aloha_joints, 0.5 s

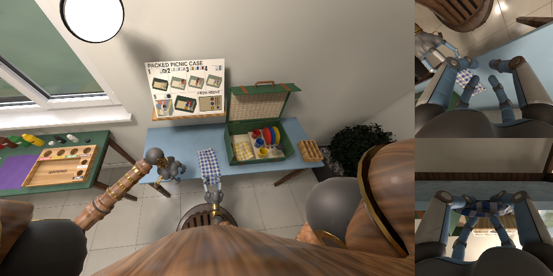R joints -31 -24 -18 71 -119 -60 89, 390 -76 -4, 99 -2 -10, 9 71 70, 53, tips 0 -38 177, 36 -4 177, 0 35 176, -34 0 176. L joints -93 -39 54 127 38 -92 -24, 402 146 148, -1 -18 -98, -25 95 -17, 40, tips 0 30 179, 29 0 179, 0 -29 179, -29 0 179. Torso joints 555. Base. Camera 102 -8 1006, 53 -7 -84, -13 -99 0
[-1.615, -0.683, 0.951, 2.213, 0.662, -1.607, -0.420, 0.20, 0.000, 0.030, 0.179, 0.029, 0.000, 0.179, 0.000, -0.029, 0.179, -0.029, 0.000, 0.179, -0.541, -0.420, -0.318, 1.247, -2.086, -1.056, 1.558, 0.27, 0.000, -0.038, 0.177, 0.036, -0.004, 0.177, 0.000, 0.035, 0.176, -0.034, 0.000, 0.176, 0.555, 0.000, 0.000, 0.000]

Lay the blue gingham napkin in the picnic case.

[-1.616, -0.683, 0.952, 2.211, 0.663, -1.607, -0.420, 0.20, 0.000, 0.030, 0.179, 0.030, 0.000, 0.179, 0.000, -0.030, 0.179, -0.029, 0.000, 0.179, -0.542, -0.424, -0.330, 1.241, -2.085, -1.071, 1.561, 0.27, 0.000, -0.035, 0.176, 0.030, 0.000, 0.174, 0.000, 0.030, 0.175, -0.030, 0.000, 0.174, 0.555, 0.000, 0.000, 0.000]
